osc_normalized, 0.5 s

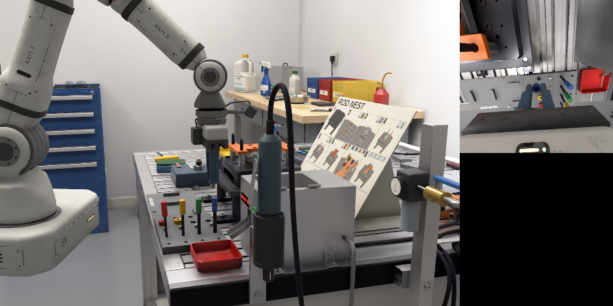R 492 41 917, 1 0 -100, 33 -94 0, 17. Camera 627 -976 1190, -9 97 -21, 100 9 -1

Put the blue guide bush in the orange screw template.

[0.281, 0.294, 0.545, 0.000, 0.000, 0.000, 1.00]
